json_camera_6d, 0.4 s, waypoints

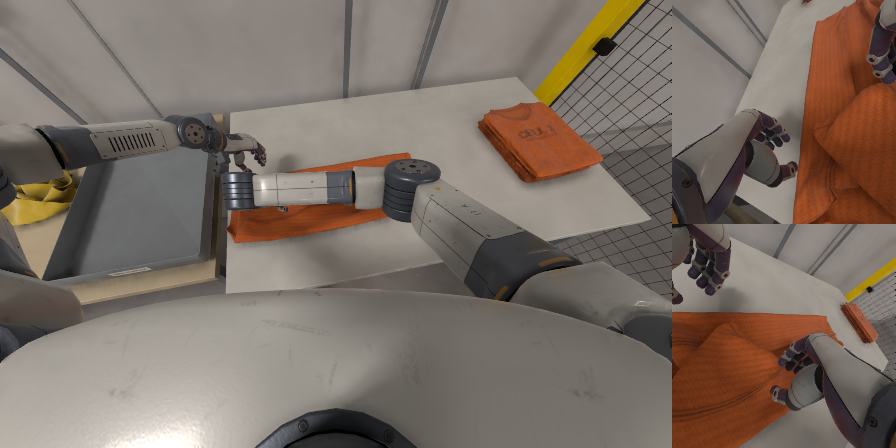R -133 -63 654, 2 44 90, 58 -74 35, 32, tips 15 23 124, 21 71 125, 4 71 125, -13 71 122, -27 73 109. L -259 -185 718, 2 44 90, -69 65 -31, 32, tips 15 -23 124, 21 -70 125, 4 -71 125, -13 -71 122, -28 -73 109. Base. Head 0 63. Camera 1463, 0 -45 -89
{"right": {"position": [-0.133, -0.063, 0.654], "rotation": [-0.816, -0.515, 0.263, 0.578, -0.738, 0.347], "gripper": 0.032, "thumb": [0.015, 0.023, 0.124], "index": [0.021, 0.071, 0.125], "middle": [0.004, 0.071, 0.125], "ring": [-0.013, 0.071, 0.122], "little": [-0.027, 0.073, 0.109]}, "left": {"position": [-0.259, -0.185, 0.718], "rotation": [0.720, 0.619, -0.315, -0.694, 0.652, -0.305], "gripper": 0.032, "thumb": [0.015, -0.023, 0.124], "index": [0.021, -0.070, 0.125], "middle": [0.004, -0.071, 0.125], "ring": [-0.013, -0.071, 0.122], "little": [-0.028, -0.073, 0.109]}, "base": [0.000, 0.000, 0.000], "head": [0.001, 1.101]}

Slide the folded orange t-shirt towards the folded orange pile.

{"right": {"position": [-0.133, -0.063, 0.656], "rotation": [-0.816, -0.514, 0.266, 0.578, -0.738, 0.347], "gripper": 0.032, "thumb": [0.015, 0.023, 0.124], "index": [0.021, 0.071, 0.125], "middle": [0.004, 0.071, 0.125], "ring": [-0.013, 0.070, 0.122], "little": [-0.027, 0.073, 0.109]}, "left": {"position": [-0.259, -0.186, 0.719], "rotation": [0.719, 0.619, -0.315, -0.694, 0.652, -0.305], "gripper": 0.032, "thumb": [0.015, -0.023, 0.124], "index": [0.021, -0.070, 0.125], "middle": [0.004, -0.071, 0.125], "ring": [-0.012, -0.071, 0.122], "little": [-0.028, -0.073, 0.109]}, "base": [-0.024, 0.121, -0.145], "head": [0.000, 1.098]}
